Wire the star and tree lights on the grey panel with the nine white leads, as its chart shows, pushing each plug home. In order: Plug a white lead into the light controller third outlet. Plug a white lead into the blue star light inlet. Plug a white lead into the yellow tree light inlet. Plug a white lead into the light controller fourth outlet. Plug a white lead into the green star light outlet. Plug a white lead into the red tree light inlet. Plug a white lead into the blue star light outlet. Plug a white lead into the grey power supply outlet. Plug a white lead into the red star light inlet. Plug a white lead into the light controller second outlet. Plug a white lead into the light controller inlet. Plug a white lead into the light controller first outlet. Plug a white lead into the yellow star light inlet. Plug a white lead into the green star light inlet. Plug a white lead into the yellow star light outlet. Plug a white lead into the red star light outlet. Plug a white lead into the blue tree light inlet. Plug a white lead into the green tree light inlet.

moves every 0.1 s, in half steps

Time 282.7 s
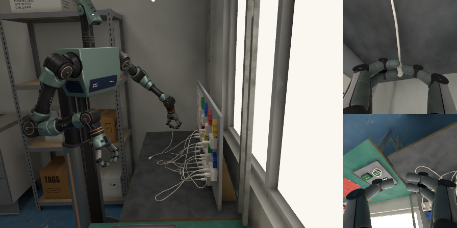C515 R428631511534593484542501591022t500480629i512519631m488519631e334593542 L506661715516596522409506542005t500512630i512492629m488489632e438554723

L513452395497528492500t500480485i500513492m500519488
L513454395496530491500t500483488i500510494m500516491
L512456397494530492500
L512456397494530492500t500484489
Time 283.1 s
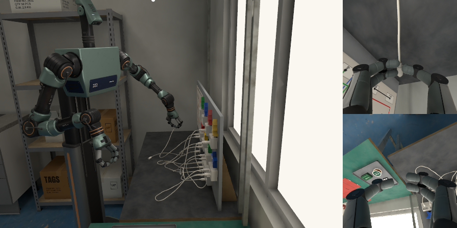C515 R428631511534593484542501591022t500480629i512519631m488519631e334593542 L509652694526596515421512560005t500512630i512492629m488489632e440552724

L512454397494532492500
L511454399493532493500
L511454396493534493500
L512456397493534493500
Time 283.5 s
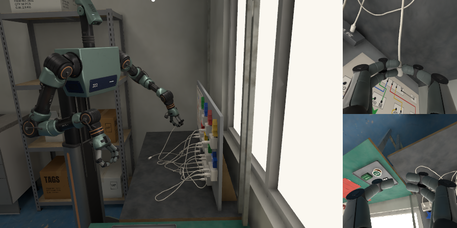C515 R428631511534593484542501591022t500480629i512519631m488519631e334593542 L511643673532595504437519575005t500512630i512492629m488489632e439558721

L514456396490534493500
L512456397490534493500
L512456397491532494500
L514454396491532494500
